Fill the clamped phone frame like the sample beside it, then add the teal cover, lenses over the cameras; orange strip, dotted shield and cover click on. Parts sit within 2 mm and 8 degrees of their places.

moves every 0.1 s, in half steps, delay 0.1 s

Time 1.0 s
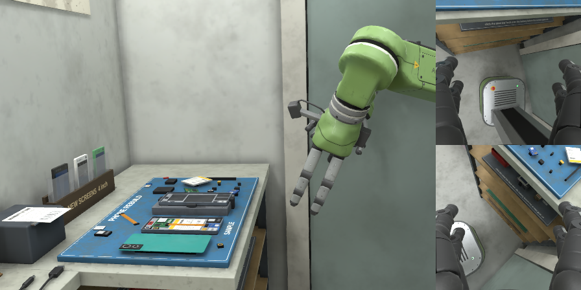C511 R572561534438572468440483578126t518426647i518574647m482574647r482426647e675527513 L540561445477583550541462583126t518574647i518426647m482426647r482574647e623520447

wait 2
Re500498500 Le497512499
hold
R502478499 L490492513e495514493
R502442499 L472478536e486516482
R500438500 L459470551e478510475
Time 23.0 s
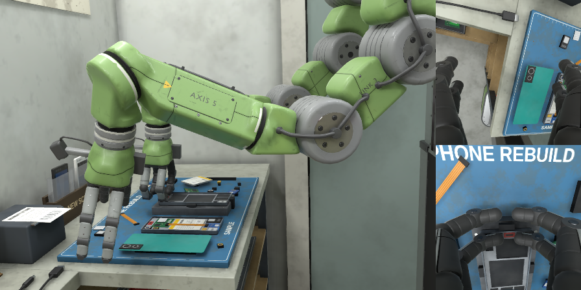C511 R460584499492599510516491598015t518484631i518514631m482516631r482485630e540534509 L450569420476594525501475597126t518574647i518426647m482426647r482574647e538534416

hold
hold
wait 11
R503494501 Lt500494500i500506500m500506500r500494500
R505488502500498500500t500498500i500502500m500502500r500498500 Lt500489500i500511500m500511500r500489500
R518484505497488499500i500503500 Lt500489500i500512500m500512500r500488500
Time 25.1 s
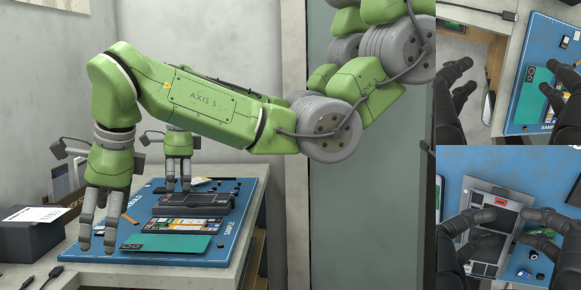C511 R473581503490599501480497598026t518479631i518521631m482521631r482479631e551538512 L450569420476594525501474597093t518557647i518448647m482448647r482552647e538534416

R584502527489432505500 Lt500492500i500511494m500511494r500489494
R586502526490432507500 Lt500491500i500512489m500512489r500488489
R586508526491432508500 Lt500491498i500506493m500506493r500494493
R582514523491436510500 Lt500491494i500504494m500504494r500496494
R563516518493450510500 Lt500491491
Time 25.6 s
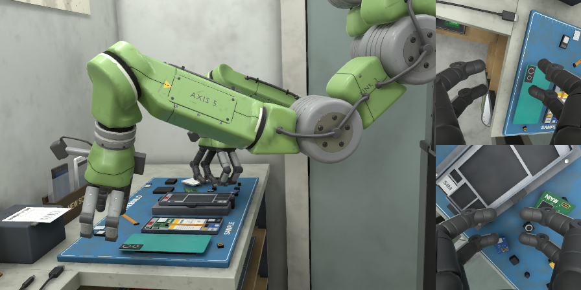C511 R495582509487598484426501567026t518479631i518521631m482521631r482479631e574543517 L450569420476594525501474597064t518544646i518464638m482464638r482536638e537534416

R541514513496468506500 Lt500495494i500501498m500501498r500499498
R520510506499484503500 Lt500496493
Lt500496500i500506498m500506498r500494498
Lt500501501i500499500m500499500r500501500
Lt500499500i500502500m500502500r500498500
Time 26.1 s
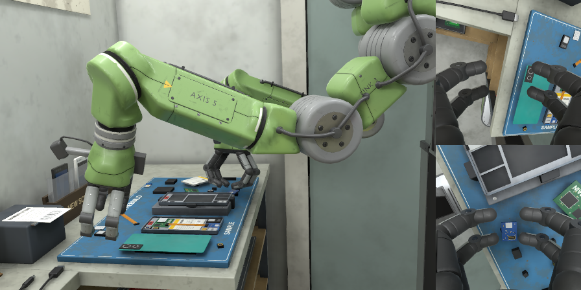C511 R502585511487597479414499551026t518479631i518521631m482521631r482479631e584544516 L450569420476594525501475597051t518535637i518467634m482467634r482533634e537534416

Lt500500497i500497501m500497501r500503501
R503502501499494498500e492508501 Le500498500
R502506499499490498500
R500508500
R500508500
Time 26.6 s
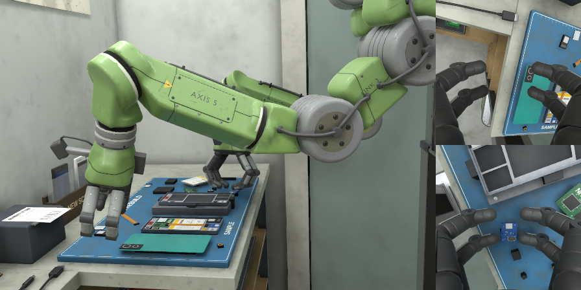C511 R502586511489597478412500547026t518479631i518521631m482521631r482479631e583546516 L450568420475594525501475597054t518535635i518465635m482465635r482535635e537533416

R503508501
R503506501
hold
hold
Rt500504500i500497500m500497500r500503500
Rt500506500i500495500m500495500r500505500
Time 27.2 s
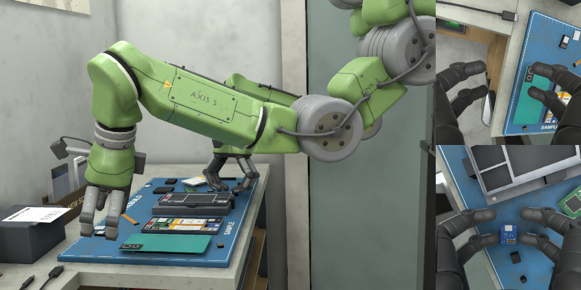C511 R502587511489597478412500547026t518479631i518521631m482521631r482479631e583546516 L450568420476594525501475597054t518535635i518465635m482465635r482535635e538533416

Ri500495500m500495500r500505500
Rt500499500i500499500m500499500r500501500
Rt500501499i500496498m500496498r500504498
Rt500502498i500495497m500495497r500505497
hold
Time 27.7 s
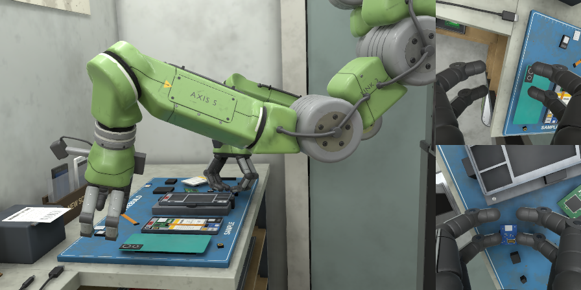C511 R502587511489597478412500547017t518483630i518517630m482517631r482483631e583546516 L450569420476594525501475597054t518535635i518465635m482465635r482535635e537533416

Ri500497499
Ri500499500
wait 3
R503494501 Lt500494495i500505495m500505495r500495495
R502486499502498499500 Lt500488495i500511495m500511495r500489495
R500476496503488501500 Li500511496m500511496r500489496
